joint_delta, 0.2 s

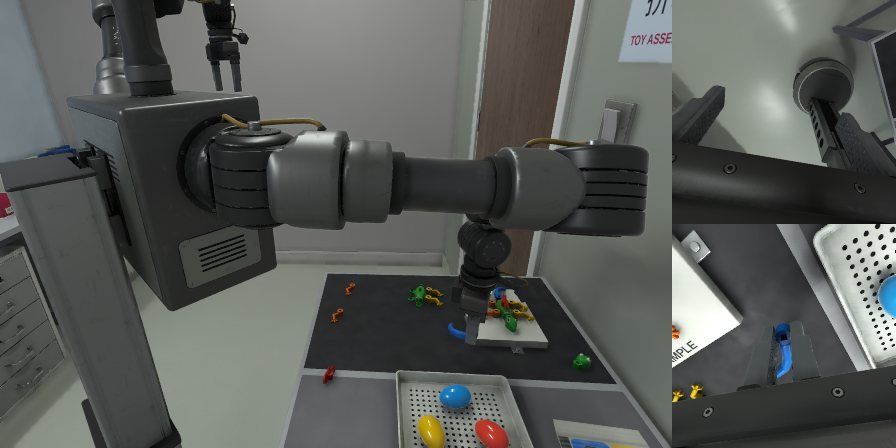R joints 87 50 -111 108 -68 -9 35, 456 -353 70, 0 0 -100, -92 -38 0, 14. L joints -10 147 17 95 -82 55 113, 408 469 532, 0 0 -100, 0 -100 0, 110. Torso joints 888. Base. Camera -149 -655 590, 60 70 -39, 75 -66 -4

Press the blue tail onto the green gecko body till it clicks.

R492419531447473519685486 L499500499499500500498500
